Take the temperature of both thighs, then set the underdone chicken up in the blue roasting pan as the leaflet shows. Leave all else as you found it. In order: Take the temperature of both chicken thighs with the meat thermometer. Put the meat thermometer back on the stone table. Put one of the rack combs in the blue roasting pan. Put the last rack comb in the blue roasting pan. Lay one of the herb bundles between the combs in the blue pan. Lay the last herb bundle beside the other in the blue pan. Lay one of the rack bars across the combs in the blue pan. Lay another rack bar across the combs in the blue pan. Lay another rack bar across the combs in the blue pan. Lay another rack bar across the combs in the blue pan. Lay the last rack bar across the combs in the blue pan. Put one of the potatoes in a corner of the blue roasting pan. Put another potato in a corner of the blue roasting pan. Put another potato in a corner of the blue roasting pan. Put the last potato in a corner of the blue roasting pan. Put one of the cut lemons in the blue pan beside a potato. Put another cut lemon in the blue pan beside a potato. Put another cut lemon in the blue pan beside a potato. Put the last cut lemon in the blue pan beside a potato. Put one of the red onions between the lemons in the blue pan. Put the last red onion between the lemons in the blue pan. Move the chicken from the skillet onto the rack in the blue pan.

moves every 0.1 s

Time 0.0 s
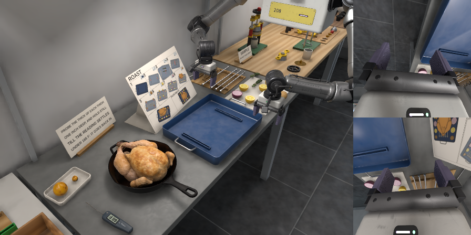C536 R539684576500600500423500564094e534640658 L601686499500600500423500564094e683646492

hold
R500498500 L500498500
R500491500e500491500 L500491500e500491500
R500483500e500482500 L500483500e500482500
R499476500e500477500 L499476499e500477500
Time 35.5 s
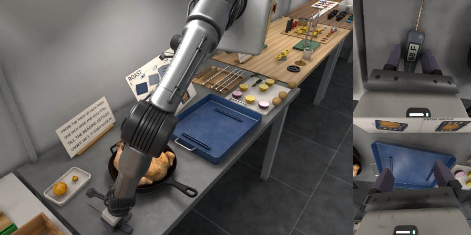C536 R508666544500600500534500594094e569636596 L451716391474595516554500584050e489596369

L500470500
L500460499
L500457500
L500455501
L500453501
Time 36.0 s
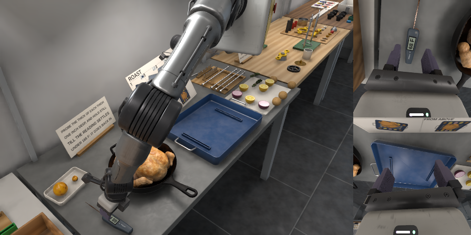C536 R508666544500600500534500594094e569636596 L451699391474595516554501584050e491579360

L500452500
L500452500
L500453500
L500454500
L500462500
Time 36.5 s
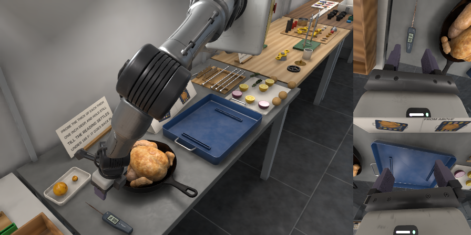C536 R508666544500600500534500594094e569636596 L450671391473595516554501584050e495558355

L500473500
L500486501
hold
L500500500
hold
hold
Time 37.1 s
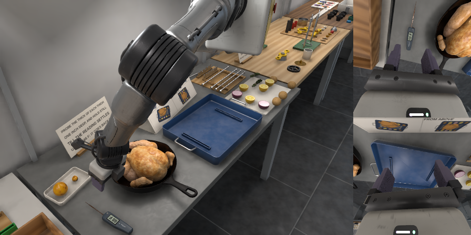C536 R508666544500600500534500594094e569636596 L450664391474595516554501584050e497552354

B500500492
B500502478
B501503460
B502504446
B501505435
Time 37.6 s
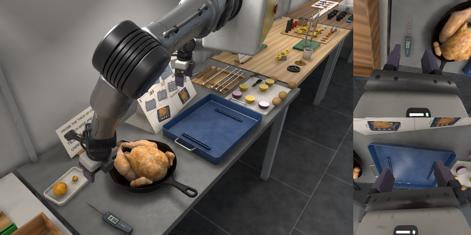C536 R513666548500600500543500590094e578636594 L440664402475595519562501578050e482552360

B501506430
B501506429
B501506435
B501505444
B500504458
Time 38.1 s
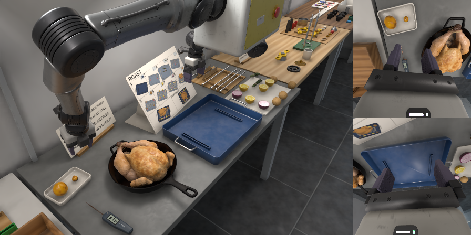C536 R524666554500600500562500579094e600636584 L421664428480595524578500563050e451552380

B500502475
hold
hold
hold
hold
